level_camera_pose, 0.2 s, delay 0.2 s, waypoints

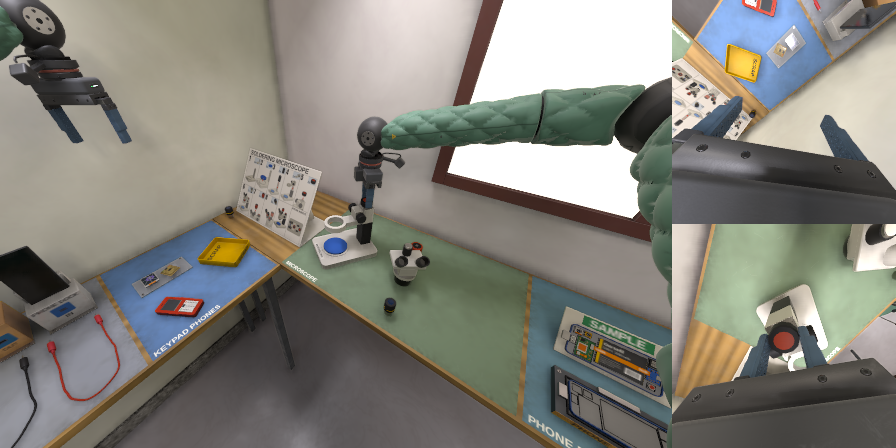R 102 384 631, 0 100 0, 13 0 -99, 40. L -570 164 558, 0 100 0, -100 0 1, 110. Base. Head 0 37. Camera 579, 0 61 79, 100 0 0
R526596408500600500513500401040 L357541389500600500400500501110 B500500500 E500500

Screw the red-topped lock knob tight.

R526596408500600500577500437048 E501500
